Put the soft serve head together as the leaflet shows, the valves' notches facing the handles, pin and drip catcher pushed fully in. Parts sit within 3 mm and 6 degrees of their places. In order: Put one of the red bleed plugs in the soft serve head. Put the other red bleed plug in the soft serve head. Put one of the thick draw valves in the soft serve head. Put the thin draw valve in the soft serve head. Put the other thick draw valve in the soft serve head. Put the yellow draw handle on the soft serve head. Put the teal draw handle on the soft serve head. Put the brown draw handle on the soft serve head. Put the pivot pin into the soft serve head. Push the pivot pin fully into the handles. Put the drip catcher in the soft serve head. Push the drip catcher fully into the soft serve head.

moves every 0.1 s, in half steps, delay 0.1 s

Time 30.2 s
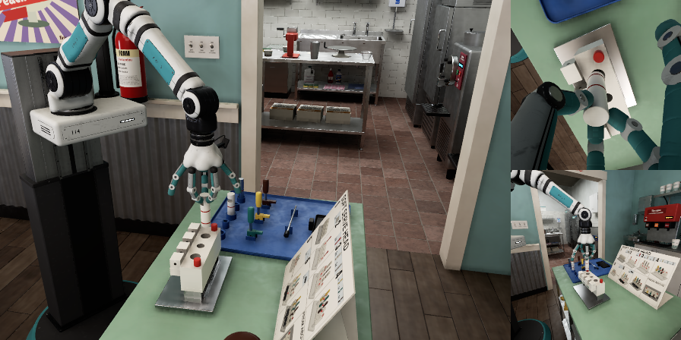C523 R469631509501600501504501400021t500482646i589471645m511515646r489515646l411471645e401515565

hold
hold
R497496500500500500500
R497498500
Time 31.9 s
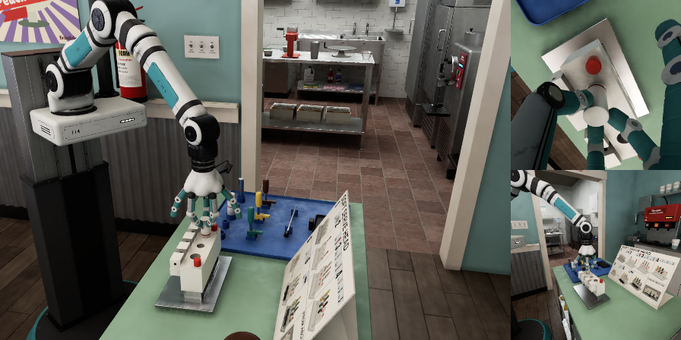C523 R469648508500600501498501400021t500482646i589471645m511515646r489515646l411471645e407524560

R496514501
R497504500
R497500500
hold
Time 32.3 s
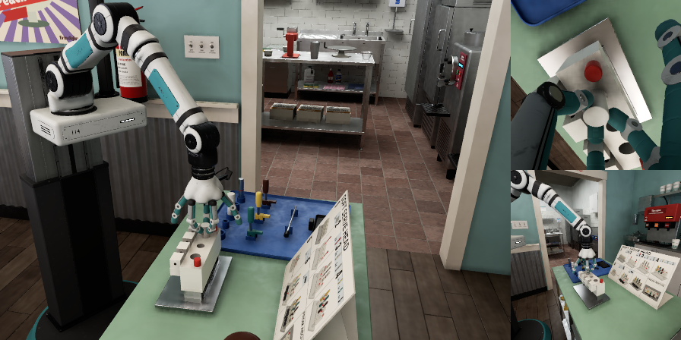C523 R469652508500600500498500400021t500482646i589471645m511515646r489515646l411471645e408526559

hold
R497500500t500507497m497495498r504494497
Rt500499500m500499500r500499500
Rm500501500r500501500
Rm500501500r500501500
Rt500500499m500501500r499501500
Rt500499500m501501500r499501500
Rt500495500i502499499m503504500r497504500l498500499
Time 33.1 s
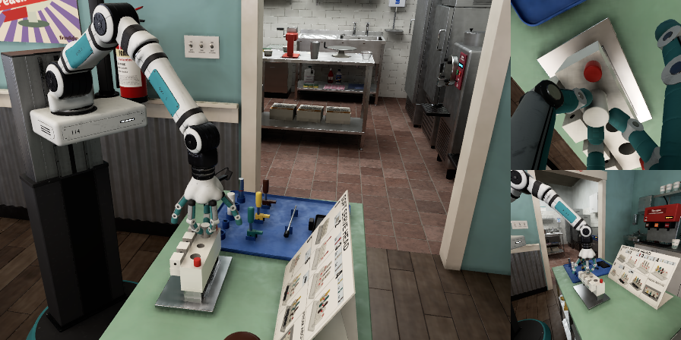C523 R469652508500600500498500400025t500480646i589471645m512517646r488517646l411471645e408526559

Rt500492500i512496493m504505500r497505500l488496493
Rt500494500i516495490l487496492
Ri516495490l487496492
R497488500i512496492l488496492
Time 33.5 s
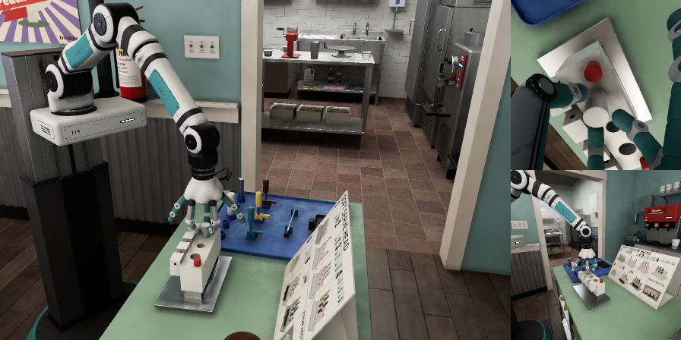C523 R469652508500600500498500400037t500473646i600467639m516521646r485521646l401468639e408526559

R497472500i509497493l491497493
R497450503499500499500i506498495l492498494
R497428508499500496500l495499496
R499414523497502491500l497499497
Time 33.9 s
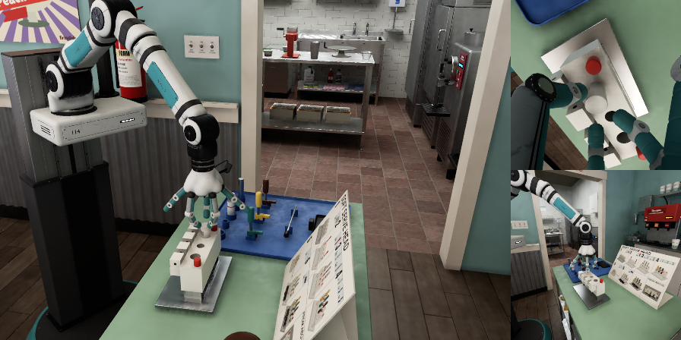C523 R469645508501600500498500400038t500473646i611464631m516522646r485522646l389464631e406522560

R504408540495502486500
R508412558492502477500l500499499
R510422575491504470500l496499496
R510434587490504466500l496499496
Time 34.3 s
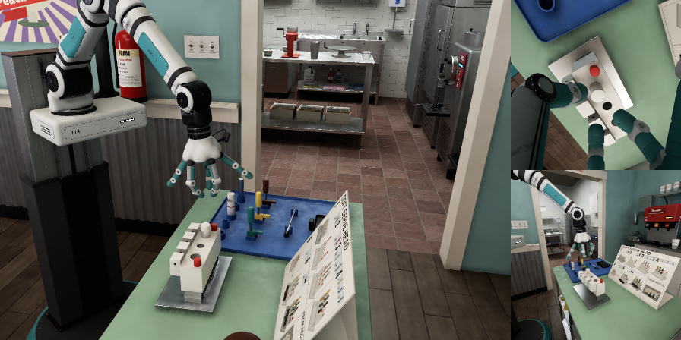C523 R471626518514599495496495400038t500473646i613463629m516522646r485522646l391464633e397508570

R511446594488504464500
R511456597488504464500l496499496
R514464599491504464500
R515474601494504470500l496499496
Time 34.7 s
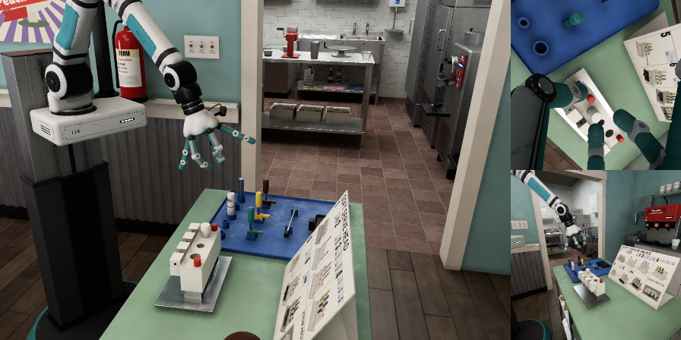C523 R475615538539591486491488401038t500473646i613463629m516522646r485522646l390465632e384494586

R515484604495504477500l496498496
R517490597498504486500
R514496580502502493500l497499497
R512502568503502497500l500500499
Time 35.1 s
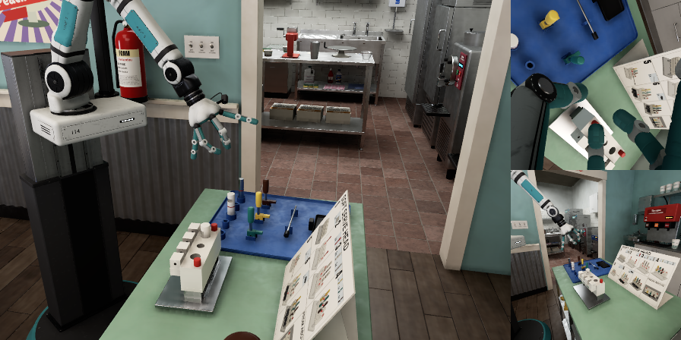C523 R479612559552584481486487402038t500473646i613463629m516522646r485522646l387463629e378490596

R511508570503504503500
R512512574504504507500l499500499
R514520580508504512500l498499498
R517532588511504520500l498499498
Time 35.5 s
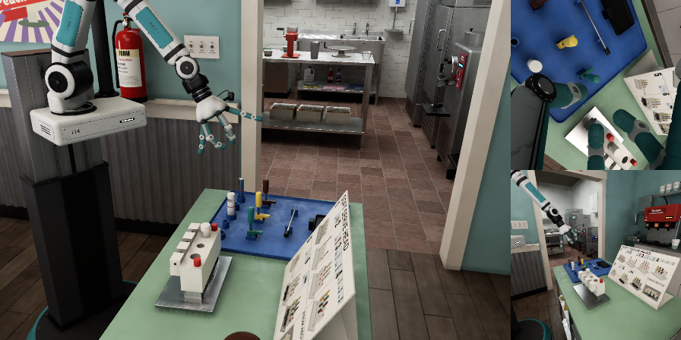C523 R482614575548586482484489402038t500473646i613463629m516522646r485522646l390464632e379490600

R520542594513504529500l496499496
R520548594515504533500
R518554590516502534500
R516560584515502533500
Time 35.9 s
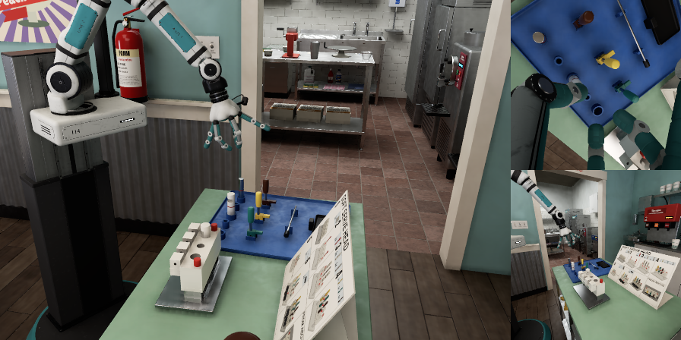C523 R487624595528595489482494402038t500473646i613463629m516522646r485522646l389464631e391495605

R516568576513504529500
R515578568512504527500
R510584554509502522500
R506588538508502514500
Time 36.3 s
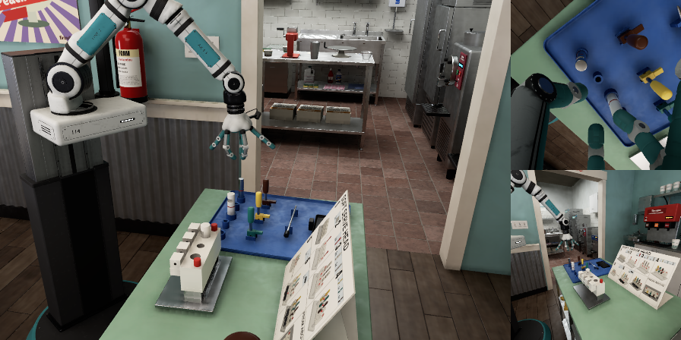C523 R490641611506600497481498402038t500473646i613463629m516522646r485522646l389464631e409507609

R502576523505502509500
R498556510
R497530503
hold
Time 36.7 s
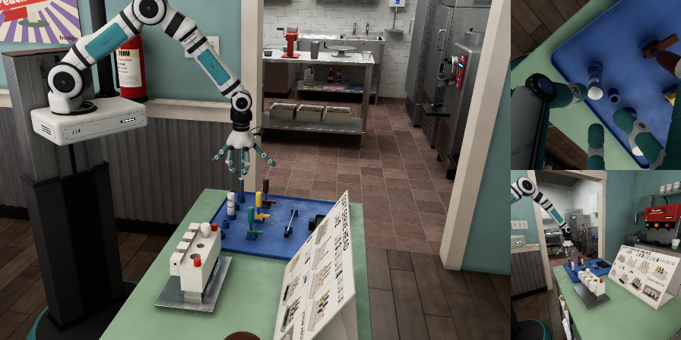C523 R490656616500600500480500402038t500473646i613463629m516522646r485522646l389464631e420518611

hold
R497498500
hold
R497500500t500501500m499499500r501499500l498499498
R497508500t500500501m499500500r500499500
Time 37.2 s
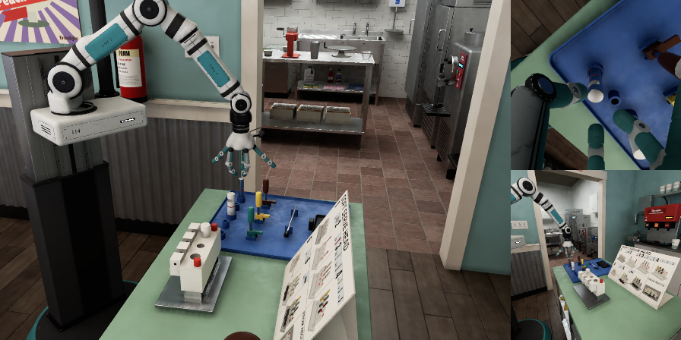C523 R490656616500600500480500402038t500473646i613463629m516522646r485522646l389464631e420519611

R499520501500498500500t500504499i499500501m497497499r502496499l499499499
R499530501t500501500i500500499m499499500r501499500l498499498
R499532501t500502499l499500499
R497528500t500506498i498501501m497496498r503496498l501501501
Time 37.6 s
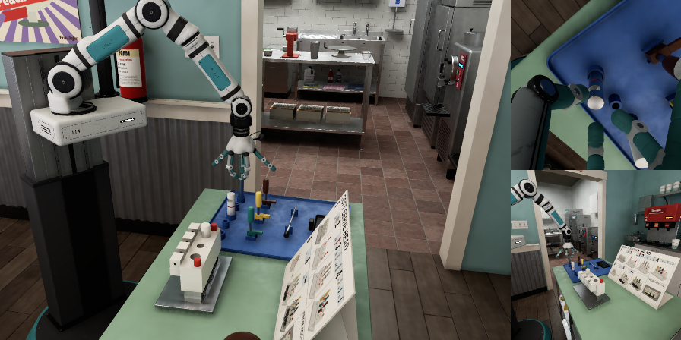C523 R491661616500600500480500402033t500475646i612463630m514520646r486519646l388464630e422522612

R497518500t500500501i502500498m500499500r500500501l500500499
R496508498t500501499m499498499r501498499l500500499
R497500500t500504498i502499498m497496498r503496498l504501503
Rt500499501i502499498m501501501r499501501l498499499
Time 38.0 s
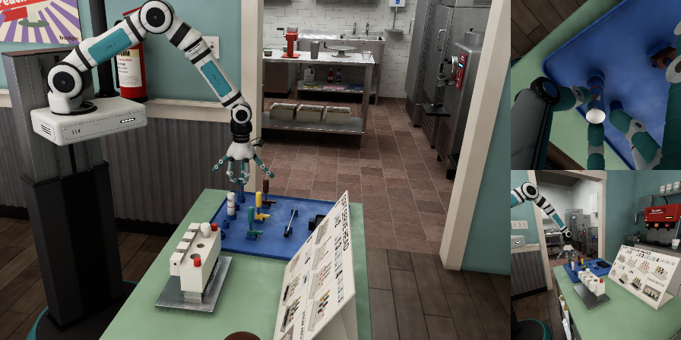C523 R491666616500600500480500402030t500477646i608465633m513518645r487518646l389464630e424525612

Rl499500500
R497498500t500497502i505498495m501502502r499501502l497499498
Rt500503501m498498501r502497501
Rt500505500r503496500
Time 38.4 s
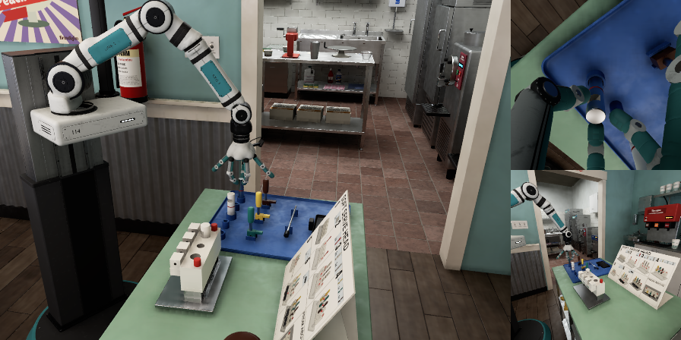C523 R491666616500600500480500402030t500477646i608465634m514519646r486519647l387464629e424525612

Rt500505500m497496500r504495500
Rt500505500i504499496m497495500r503495500
Rt500505500m497495500
Rt500503499m499498499r502497498
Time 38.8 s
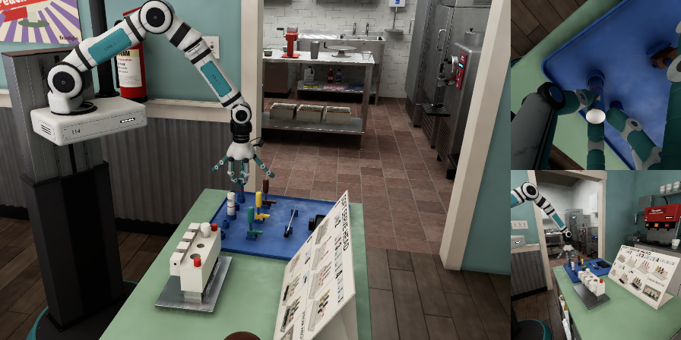C523 R491666616500600500480500402020t500482647i609464633m511515647r490514647l388464630e424525612

Rt500506496i501500499m497496497r504494496l502501502
R497494500t500508495i498501502m496495496r505493495l506502505
R497476500t500506496i495502504m497496497r504494496l508502507
R497454497t500508496i495502504m496495497r505493496l508502506
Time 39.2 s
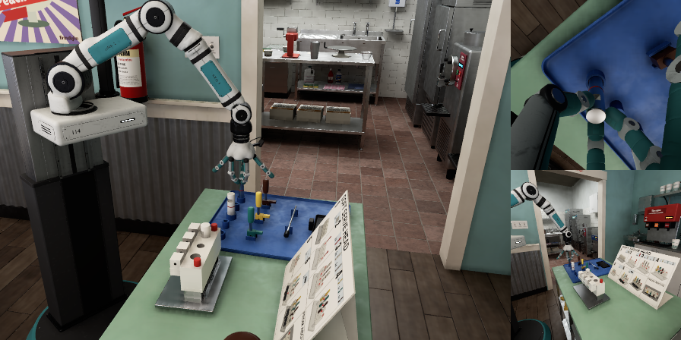C523 R490665616500600500480500402016t500484646i607465635m510513646r491513647l392465634e424524612

R495434489500496500500t500509495i495502504m495494496r506492495l505501504
R491420473500490500500t500511494i494502504m494493495r507491494l503501502
R489414450500484500500t500512493m494491494r508490493l504502503
R484418430500478500500i497501502l503501502
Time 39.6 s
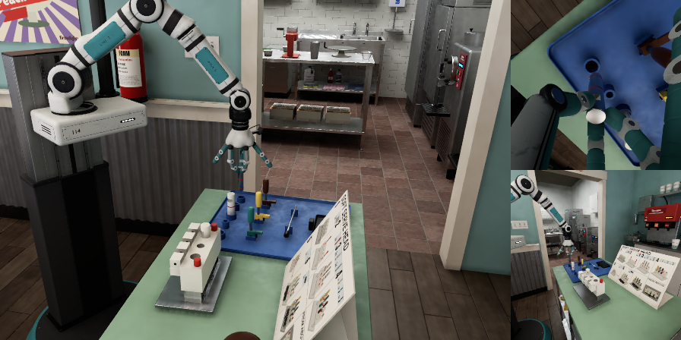C523 R490651612501600500485500401015t500484646i600468640m509513646r491512647l399467639e418516610

R483424417500472500500i497501502l503501502
R482430413499470501500t500512493i496501502m493492494r507489493
R479432410499470501500
R477436409500470500500l502501501
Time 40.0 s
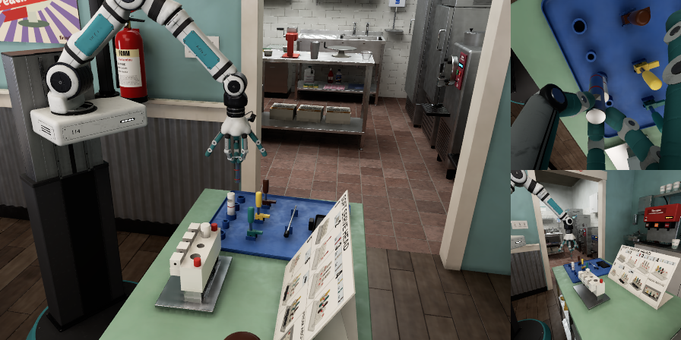C523 R486635594501600500506500400015t500485646i596469642m509513646r491512646l402468641e409507602

R479440407500470500500t500513492i497501501
R479444405499468501500i497501502r508489492l502501501
R479450402499466501500i496501502l503501501
R478456397499466501500
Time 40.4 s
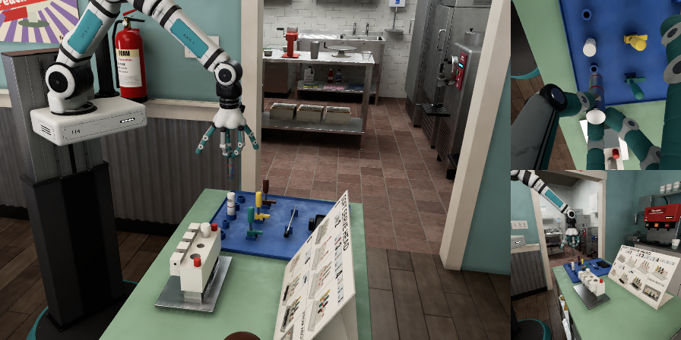C523 R482623573500600500530500404015t500485645i592470644m509513646r491512646l404469642e402502595

R476462396499466499500i499500500m494491494l503501502
R478468395499464499500i499500500l504501502
R477478393499464501500
R475488392499464501500
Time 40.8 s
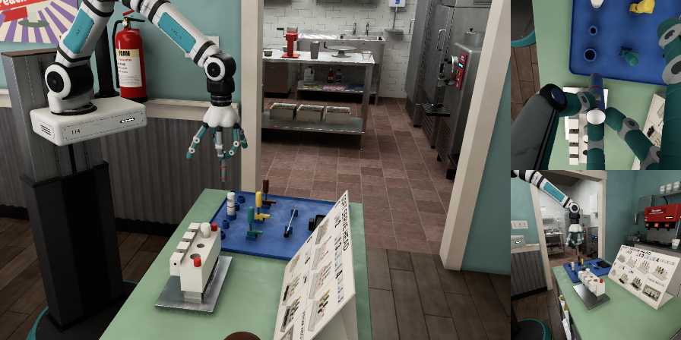C523 R478616551501600500554500416015t500485646i590471645m509513646r491512646l408470644e397501587

R475496392500464500500
R475504392499464499500
R477512393497464500500
R477520393497464500500
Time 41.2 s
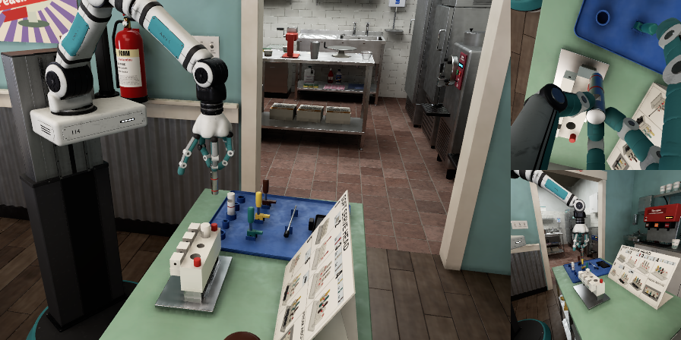C523 R473616527501600500574500433015t500485646i590471645m509513646r491512646l410471645e397504577

R478526395499464499500
R476532399499466499500
R479542407497470500500
R483550423497474500500
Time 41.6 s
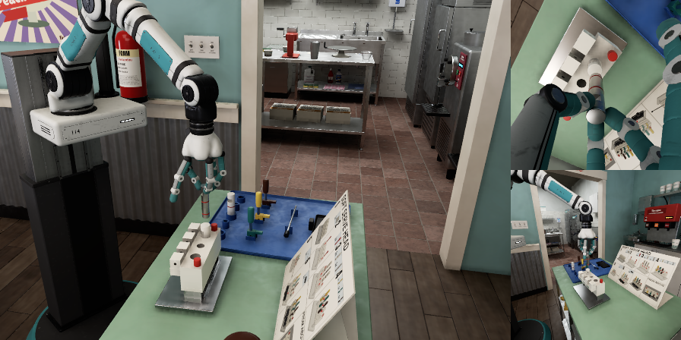C523 R469623504501600500589499455015t500485646i590471645m509513646r491512646l410471645e400512565

R489548453500484500500
R492538480500492500500
R496518496
hold
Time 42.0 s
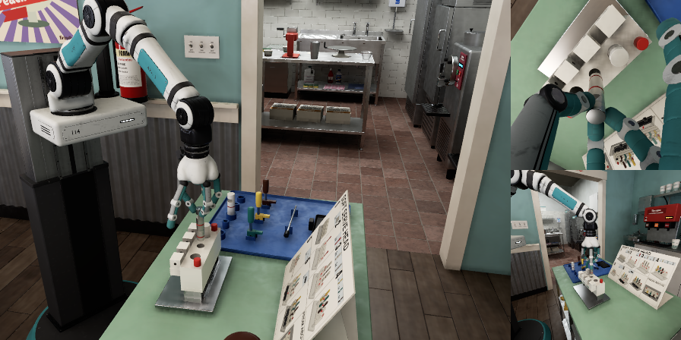C523 R468633495500600501594500465015t500485646i590471645m509513646r491512646l410471645e402521557

hold
hold
R496506501
R496514501497502500500
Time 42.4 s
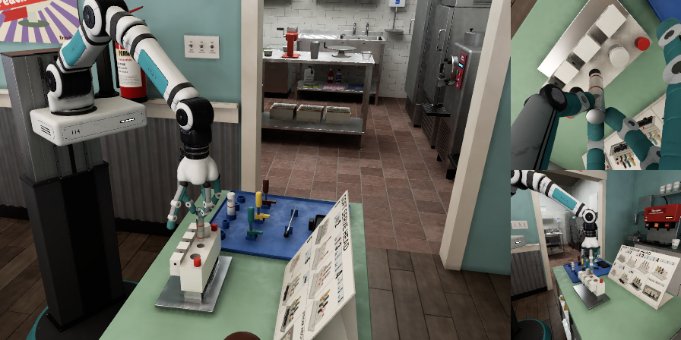C523 R468633495501600500594500465015t500485646i590471645m509513646r491512646l410471645e402521557

R496516501
R497512500
R496516501
R497522500
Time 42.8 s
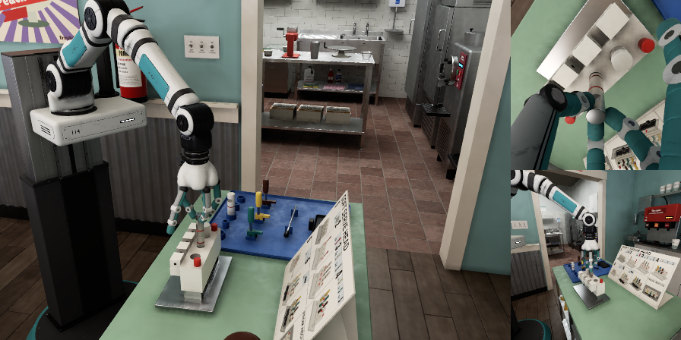C523 R467637495500600499593499464015t500485646i590471645m509513646r491512646l410471645e403522557

R497538500
R497550500
R497548500
R497536500
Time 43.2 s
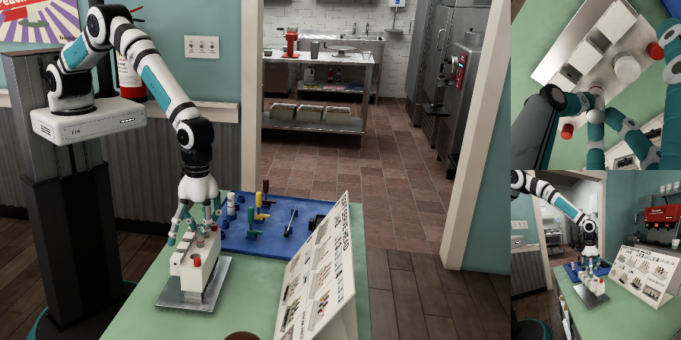C523 R467647495500600499593499464015t500485646i590471645m509513646r491512646l410471645e405527555

R496522501
R496512501
R497504500
hold
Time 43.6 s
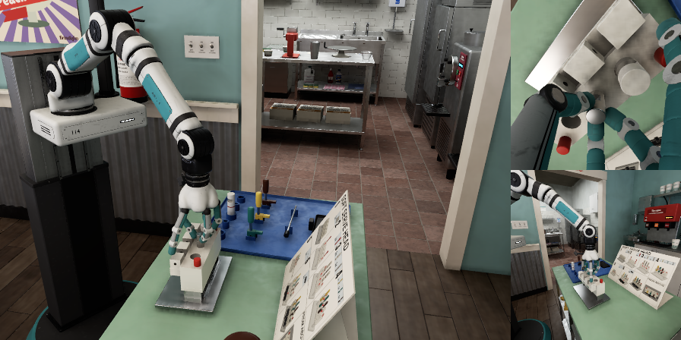C523 R467652495500600499593499464015t500485646i590471645m509513646r491512646l410471645e406530554

hold
Rt500510495m495494496r506492495
Rt500503498m498498498r502497498
Rt500499500m500501500r500501500
hold
Rt500499500m501500500r500501500
Rm501501500r499500500
Rt500497500m502502500r498502500
Rt500493500i508498496m504506500r495506500l492498496
Rt500491500i513496492m505507500r495508499l487496492
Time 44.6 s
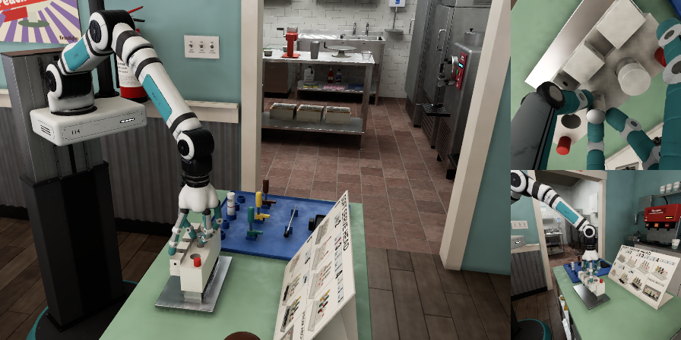C523 R467652495500600499593499464021t500481646i590471645m511515646r489515647l410471645e406530554

Ri513496492r496506500l484495490
Ri513496491l487496491
Ri510497493m501502501l489496491
R497496500t500500501i508497494
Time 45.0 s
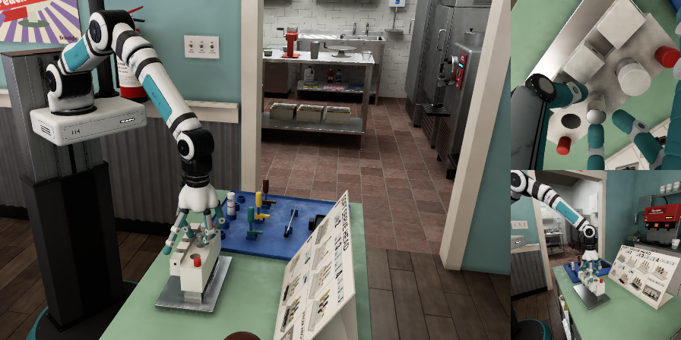C523 R467652495500600499593499464037t500473646i605466635m515521646r485521646l393466635e406530554

R497482500i506498495l495498496
R498464504
R499450520499498496500
R503448541496498490500
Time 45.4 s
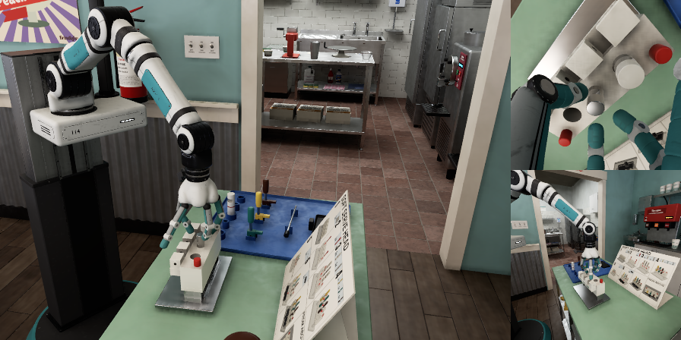C523 R467647496501600499593499464038t500473647i612463630m516522647r485521647l387463629e406528555

R509462571491496481500
R511484597487496477500
R514502608485496475500
R515510609487496477500
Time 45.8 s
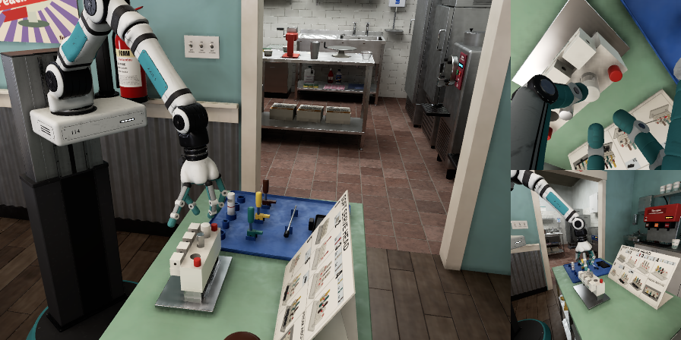C523 R470641513515598491593483467037t500473647i613463629m516522647r485521647l387463629e401514565

R515516609491494481500
R514516608493494487500
R515516607496496493500
R516516608500496500500
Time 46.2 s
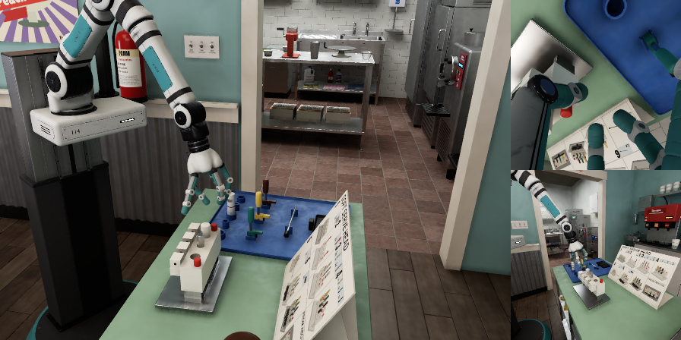C523 R474645536527595485591470472037t500473647i613463629m516522647r485521647l387463629e400507577

R518518607504494507500
R518516607507494513500
R518516607511496520500
R519518605515496525500
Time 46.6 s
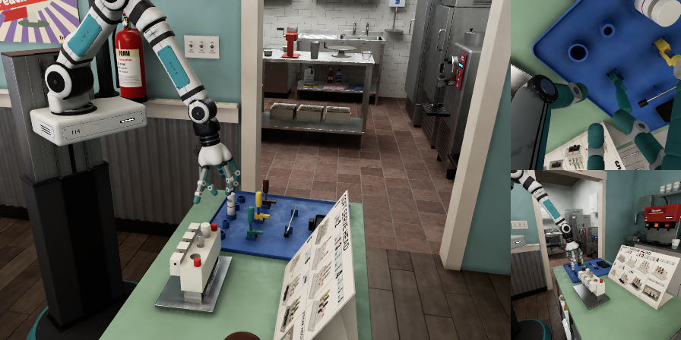C523 R478649559521597488594477475037t500473647i613463629m516522647r485521647l387463629e405507586

R518520601515496525500
R515522592513494523500
R512522568511496517500
R506520541510498510500
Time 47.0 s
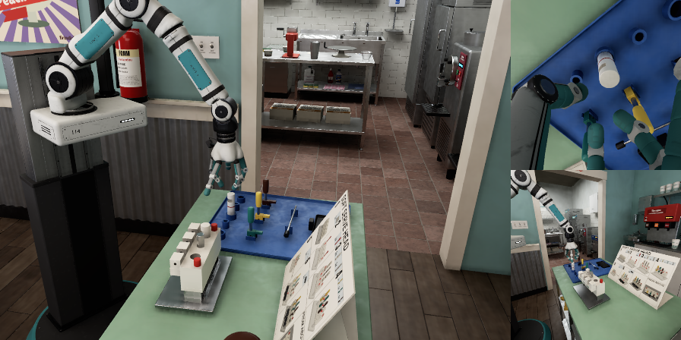C523 R482654581503600497597496477037t500473647i613463629m516522647r485521647l387463629e414512594

R501512518
hold
R499496501500500500500
hold
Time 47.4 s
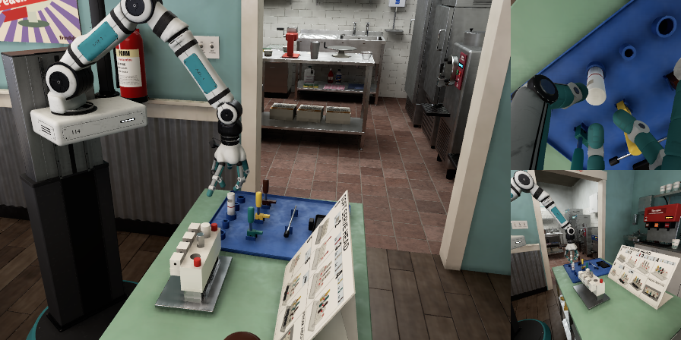C523 R483656584500600501597500477037t500473647i613463629m516522647r485521647l387463629e417516595

hold
hold
hold
R497498497
hold
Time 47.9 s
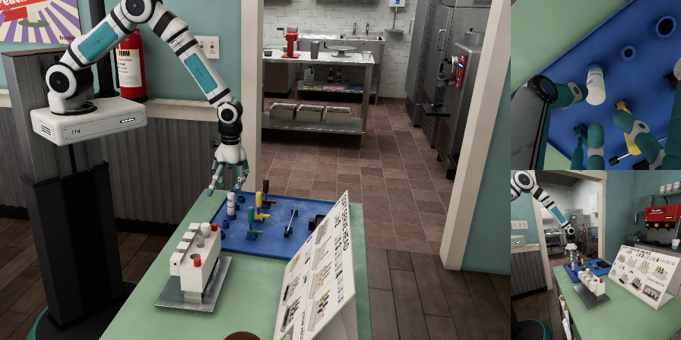C523 R483656584500600500597500477037t500473647i613463629m516522647r485521647l387463629e417516595

hold
hold
R497508500
R497520500
R497530500
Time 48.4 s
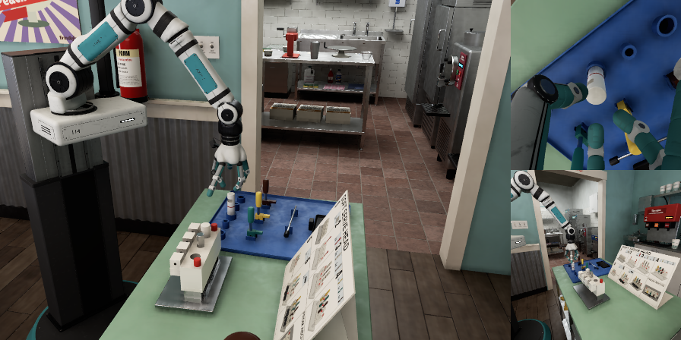C523 R483657584500600500597500477037t500473647i613463629m516522647r485521647l387463629e417516595

R496534501499500499500
R496530501
R496522501
R497510500
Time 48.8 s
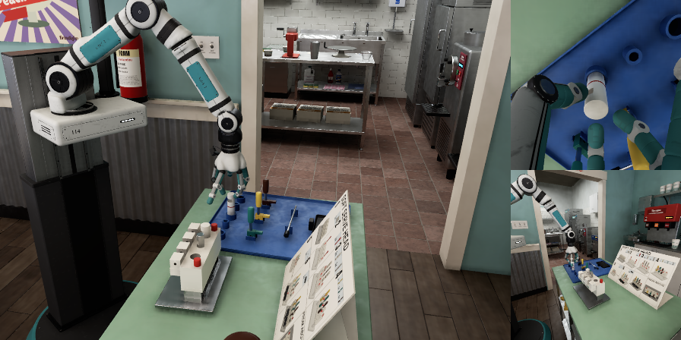C523 R483664584500600500597500477037t500473647i613463629m516522647r485521647l387463629e421520595

hold
hold
Rt500503500m499498500r501499500
Rt500506500m497495500r503496500
hold
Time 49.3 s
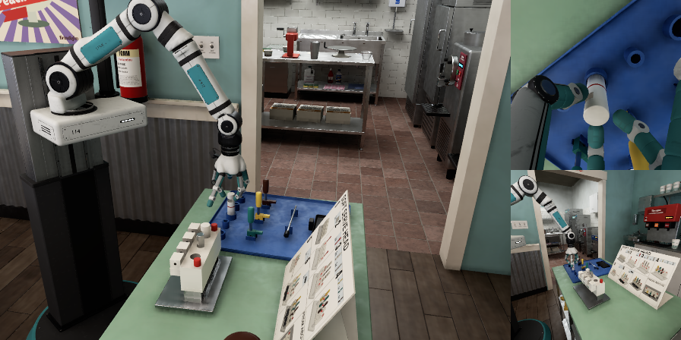C523 R483665584500600500597499477036t500475647i613463629m515522647r485521647l387463629e421521595

Rt500506500m497495500r503496500
Rt500505500m497495500r503496500
Rt500502499m498498499r501498499
Rt500507496i499501501m496495497r503495497l503501502
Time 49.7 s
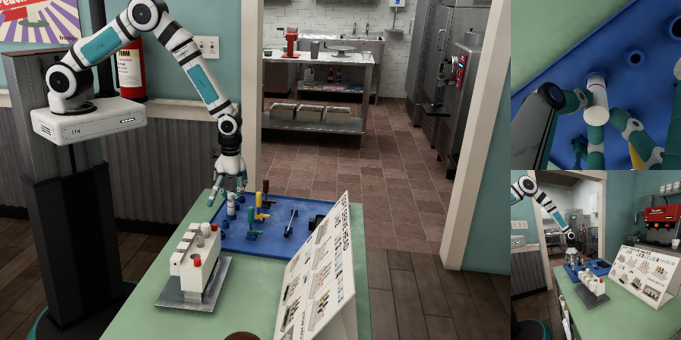C523 R483665584500600500597499477024t500481647i613463629m512516647r488517647l387463629e421521595

Rt500511494i495502504m494492495r506492495l506502505
R497494500t500511494i493502506m494492495l506502505
R497478500t500512493i494502505m493491494r507491495l506502505
R497460497i494502505l506502505
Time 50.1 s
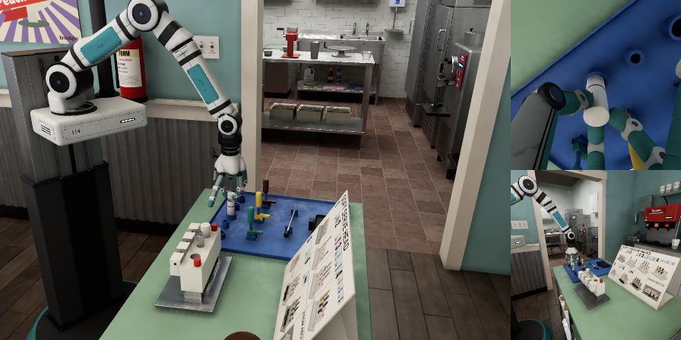C523 R483665584500600500597500477021t500483646i608465634m511516646r489516646l393465634e421521595

R496440490500502500500i494502505m493491494l506502505
R494428479500506500500i494502504m493490494r507491494l506502504
R490426452500514500500t500512493i494502504r507490494l506502504
R484432427500520500500i496501502l506502504
